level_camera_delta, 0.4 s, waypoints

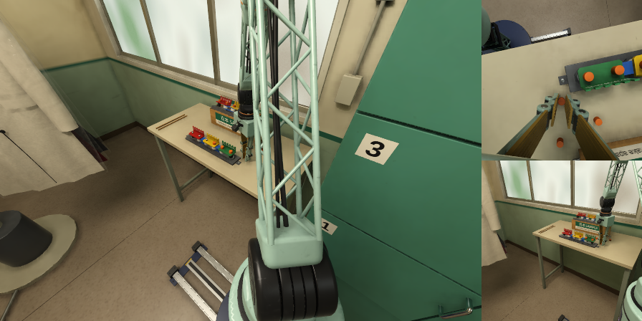R 30 639 732, 0 100 0, -53 0 85, 18. Base. Camera 665, 0 68 74, 100 0 0

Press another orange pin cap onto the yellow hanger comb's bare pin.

R486449489500494500490 B500500500
